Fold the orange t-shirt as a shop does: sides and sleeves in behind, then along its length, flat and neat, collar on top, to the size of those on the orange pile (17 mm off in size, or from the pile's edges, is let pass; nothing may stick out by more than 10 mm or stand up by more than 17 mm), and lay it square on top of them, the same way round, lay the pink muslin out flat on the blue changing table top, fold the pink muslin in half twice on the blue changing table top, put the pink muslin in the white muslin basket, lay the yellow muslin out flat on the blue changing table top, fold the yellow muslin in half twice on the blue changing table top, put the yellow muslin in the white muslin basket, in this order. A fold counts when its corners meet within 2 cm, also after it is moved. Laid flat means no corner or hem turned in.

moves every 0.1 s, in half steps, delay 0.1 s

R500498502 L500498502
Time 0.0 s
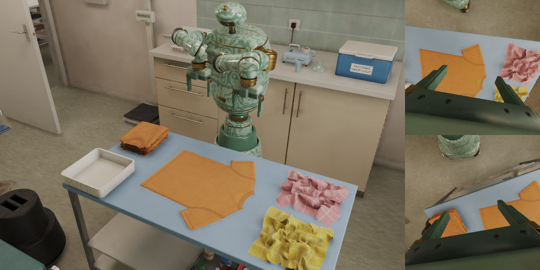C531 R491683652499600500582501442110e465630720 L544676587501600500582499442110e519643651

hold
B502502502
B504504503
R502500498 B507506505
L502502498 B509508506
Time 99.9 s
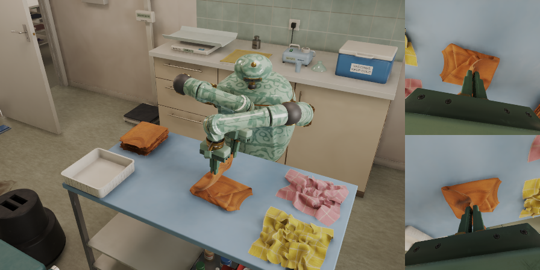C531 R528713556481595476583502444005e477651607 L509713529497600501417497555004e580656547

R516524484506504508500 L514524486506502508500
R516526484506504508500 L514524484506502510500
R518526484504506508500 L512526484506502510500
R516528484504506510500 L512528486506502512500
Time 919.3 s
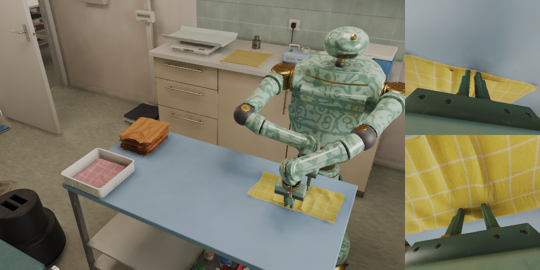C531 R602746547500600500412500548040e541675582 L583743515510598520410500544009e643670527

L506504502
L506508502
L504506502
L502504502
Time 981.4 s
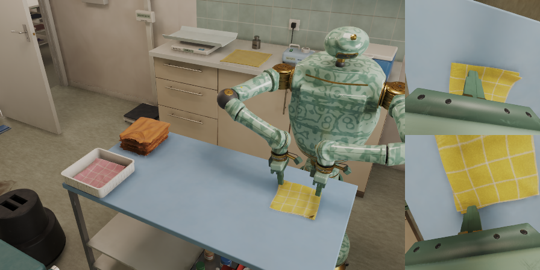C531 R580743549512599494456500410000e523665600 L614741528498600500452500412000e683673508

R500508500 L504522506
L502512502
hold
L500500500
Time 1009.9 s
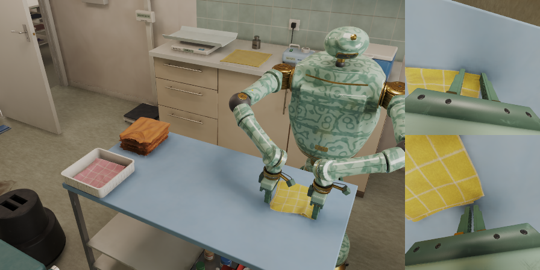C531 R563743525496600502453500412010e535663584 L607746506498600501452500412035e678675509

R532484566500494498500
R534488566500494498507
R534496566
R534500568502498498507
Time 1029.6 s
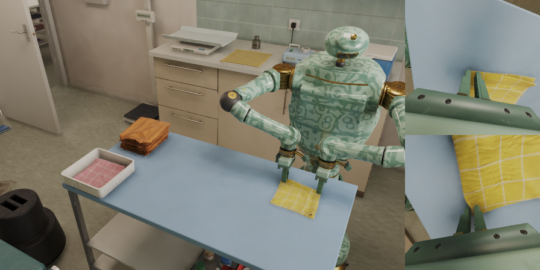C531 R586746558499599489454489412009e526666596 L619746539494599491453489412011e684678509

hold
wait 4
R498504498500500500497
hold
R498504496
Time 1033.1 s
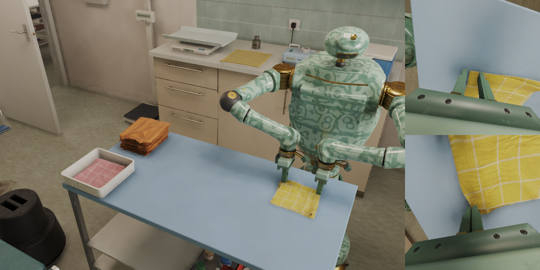C531 R585746557499599489454489412002e526666596 L619746540498600499453498412025e685679509

L498502496496500504500
L498502496494500502500
L500504498496500502500
L500502498
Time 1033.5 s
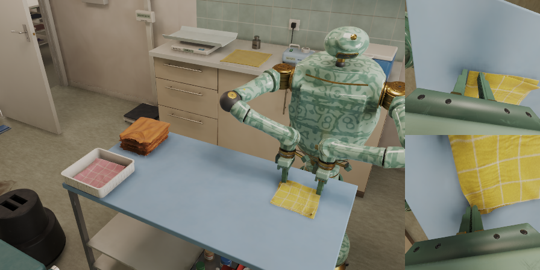C531 R585746557499599489454489412002e526666596 L619746539496600495453494412025e685679509

hold
hold
hold
R502502502502502500510 L498500500498500498500
R502502504502502500516 L498498500
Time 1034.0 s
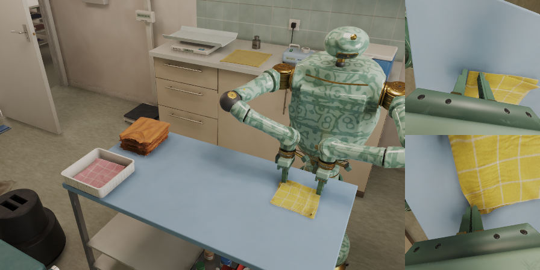C531 R585746557499599488454489412002e526666596 L619746539495600495453493412025e685679509

R504502508504502498500 L498496500500500498500
R506502514504500498511 L500494502502500498504
R508500516504500498500 L502492504502500498500
R508500514506500498505 L504494506504500498500
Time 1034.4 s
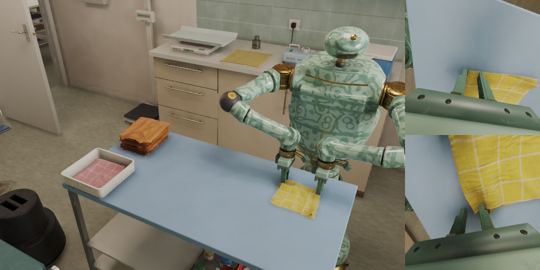C531 R586746558500600490454491412028e526666596 L619745539496600495453494412029e684678509

R506496510 L504496508
R504494506504500498500 L504498508502500498500
R502492504504500496500
R500492502 L502500504
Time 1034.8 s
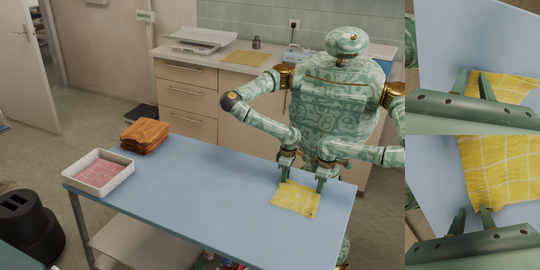C531 R587745560501600494453495412033e526666596 L620744540498600497453496412029e684678509

R500492500
R502494500 L500500500502500500500
R502496500 L500500500
hold
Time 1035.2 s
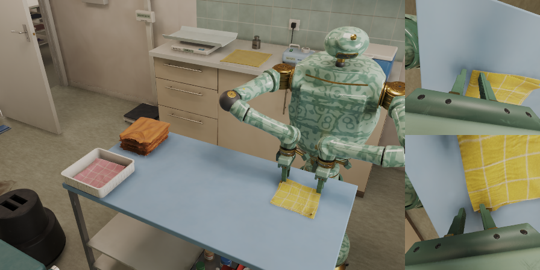C531 R587744560502600495453497412033e526665596 L620744541498600497453497412029e684678509

hold
hold
hold
R498492500504500500500
R492484500506498500500
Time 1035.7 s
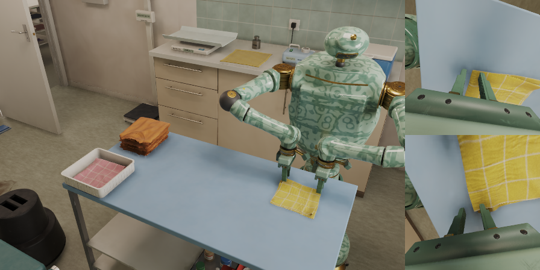C531 R587744560502600495453497412033e526665596 L620745541498600498453497412029e684678509

R484484496506498502500 L500502502
R478490492506500502500
R478498488508500502500
R480504488508500502500 L502502500
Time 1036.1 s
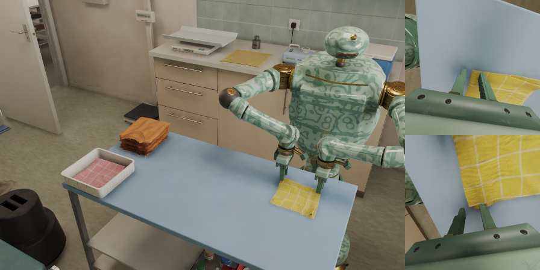C531 R584741559501600500454501411033e525663596 L620745541498600498453497412029e684678509

R488508492
R496512498
R500512502 L500500502
R502512504
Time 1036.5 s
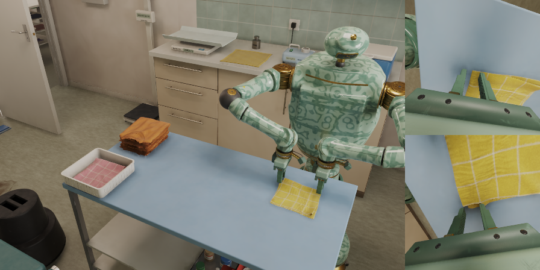C531 R581743557501600503454503411033e526663596 L620745541498600498453497412029e684678509

R504510506 L500500500
R504508506
R502506506
hold
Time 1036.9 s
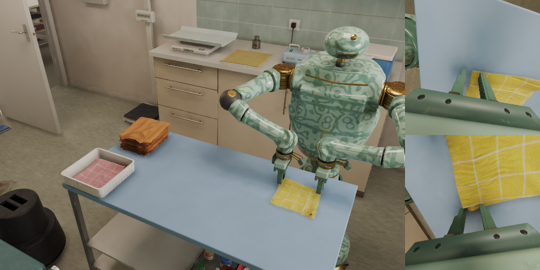C531 R582745558501600503454503411033e526664596 L620745541498600498453497412029e684679509

hold
R502500502
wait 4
L500502502
R500502500 L500504500
L500504500
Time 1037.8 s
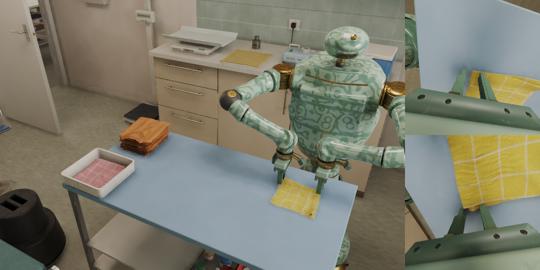C531 R582746559501600503454503411033e526665596 L620746541498600498453497412029e684679509

R500502502
hold
L502504502500500500500
R500504502
R500504502502500500500
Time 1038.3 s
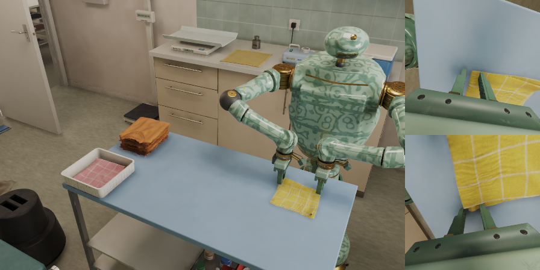C531 R582746559501600502454502411033e526665596 L620746541498600497453497412029e684679509

hold
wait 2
R502502504
hold
R502502506
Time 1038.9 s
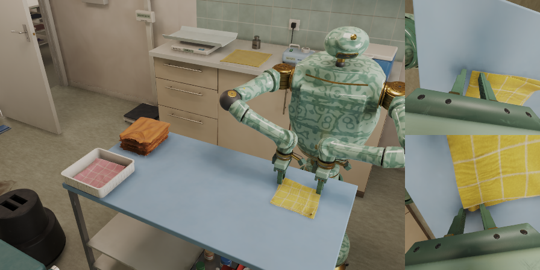C531 R582746559501600503454503411033e526665596 L620746541497600497453496412029e684679509

R504502508
hold
hold
R500504502
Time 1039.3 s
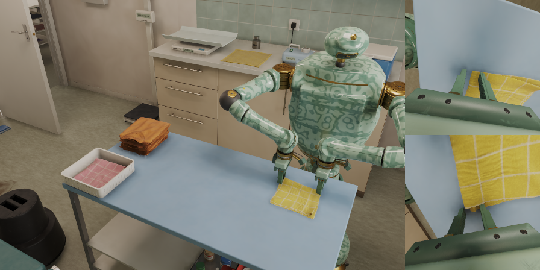C531 R583746560501600503454503411033e526665596 L620746541497600497453496412029e684679509

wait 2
R500500504 L502500500
R500494504 L502498500
R500486502 L502494500
R502480502500500500503 L500490500500500500503
R508480502496500500500 L500490498
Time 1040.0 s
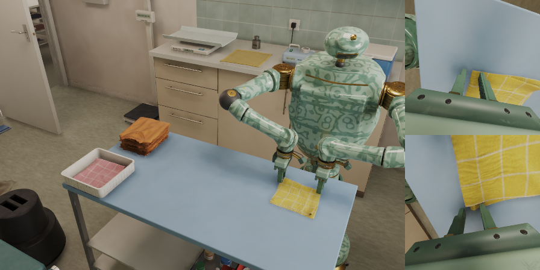C531 R583743560501600503454503411036e525664596 L620745541498600497453497412031e684678509

R512482502490500500500 L498492498500500500503
R516490498488500498500 L498494496
R518498496490500498500 L496496496
R514508498 L498500496
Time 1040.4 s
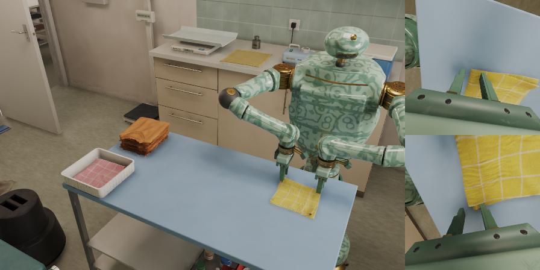C531 R585741560501600497454498411036e525663597 L619744540498600497453497412034e684678509

R508514500 L500502498
R502516500 L500506500
R500514500 L500508500
R500512502 L500508500
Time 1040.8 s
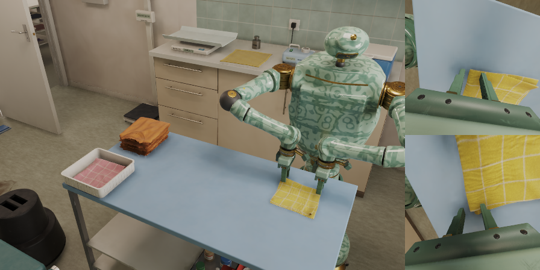C531 R587744560501600496454497411036e526665596 L619745540498600497453497412034e684678509

R500508502 L500506500
hold
R500500500
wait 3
R500502500 L500500502
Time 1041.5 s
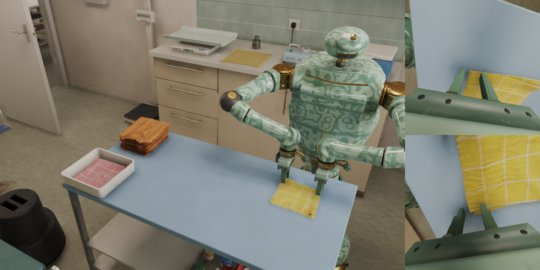C531 R587745560502600496454497411036e526666596 L619746539498600497453497412034e684679509

L500502502
R502502500 L502504500
L502504500
R500502500
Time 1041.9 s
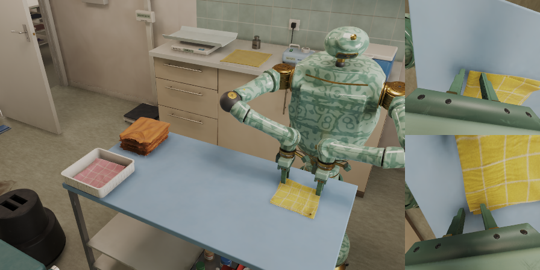C531 R587746560501600495454497411036e526666596 L619746540498600497453497412034e684679509

L500504500
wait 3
L502502502
hold
L502502504
L504502506
